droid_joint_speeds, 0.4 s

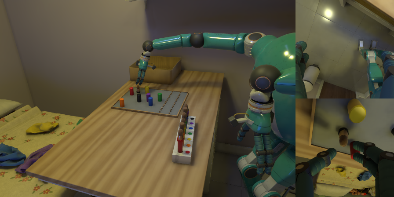R joints 93 68 -73 47 97 -66 -92, 683 -485 867, 31 1 -95, -2 100 1, 28, tips 0 -24 146, 12 22 147, -12 22 147. L joints 112 110 -87 125 -75 83 -51, 375 379 955, 0 0 -100, 0 -100 0, 126, tips 0 75 145, 12 -74 147, -12 -74 147. Torso joints 419. Camera 707 899 1411, -5 -90 -44, -100 8 -4

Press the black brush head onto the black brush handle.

[-0.05, -0.06, 0.02, -0.09, 0.00, 0.04, -0.05, 0.83, 0.000, 0.013, -0.002, 0.000, -0.008, -0.002, 0.000, -0.010, -0.003, 0.00, 0.00, 0.00, 0.00, 0.00, 0.00, 0.00, 0.00, 0.000, 0.000, 0.000, 0.000, 0.000, 0.000, 0.000, 0.000, 0.000, 0.000]
